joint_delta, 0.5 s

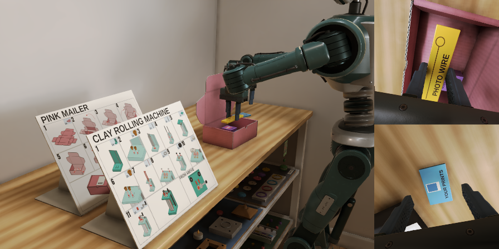R joints 59 45 -61 59 69 -84 -59, 553 -397 84, 1 1 -100, -94 35 0, 80. L joints 67 13 -82 85 68 -90 -28, 453 6 110, 0 0 -100, 99 -13 0, 31. Torso joints 467. Base. Camera -145 1510 570, 46 -84 -30, -88 -48 2

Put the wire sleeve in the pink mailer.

R482460491449479540489496 L470490483461474538481498 B500500500
